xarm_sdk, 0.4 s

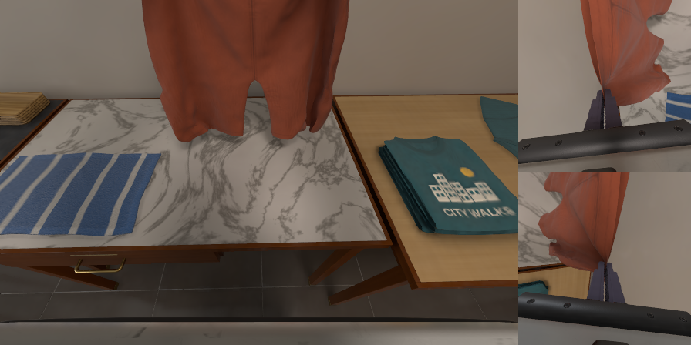R 682 -148 674, 66 1 -75, 75 2 66, 4. L 674 178 673, 65 2 -76, -76 -2 -65, 4. Base. Head 0 52. Camera 144 0 684, 62 0 -79, 0 -100 0
right.set_servo_cartesian([682.1, -148.0, 673.8, 139.0, 0.2, 91.4])
right.set_gripper_position(28)
left.set_servo_cartesian([674.1, 177.8, 673.1, -139.1, -0.2, -88.5])
left.set_gripper_position(27)
base.move(0.0, 0.0, 0.0)
head.move(0.0, 51.9)

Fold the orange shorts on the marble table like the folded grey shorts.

right.set_servo_cartesian([736.7, -147.6, 667.2, 132.4, -0.2, 91.4])
right.set_gripper_position(27)
left.set_servo_cartesian([727.8, 179.8, 666.8, -132.6, -0.1, -88.5])
left.set_gripper_position(0)
head.move(0.0, 51.7)
